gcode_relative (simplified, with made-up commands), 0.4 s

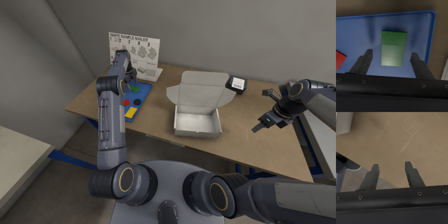R 327 -389 152, 0 0 -100, 50 -87 0, 50. L 666 336 41, 0 0 -100, 94 -35 0, 74. Base. Head 6 54. Camera 45 7 613, 58 6 -82, 10 -99 0

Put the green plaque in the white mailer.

T2 G91 G1 X0.1 Y0.6 Z-19.5 A0.0 B0.2 C0.4 S74.2
